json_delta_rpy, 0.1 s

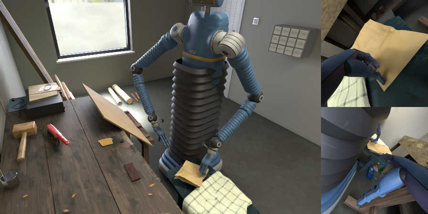R 276 -98 410, -2 21 -98, 9 97 21, 116, tips 16 -20 141, 26 152 119, 4 172 118, -17 156 119. L 183 322 379, -3 0 -100, -97 -25 3, 36, tips 14 -16 144, 23 -68 142, 6 -67 142, -10 -68 137. Camera 1142 1066 1569, -51 -71 -48, -81 58 1

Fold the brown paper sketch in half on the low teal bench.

{"left": {"position": {"x": 0.0, "y": 0.4, "z": -1.4}}}
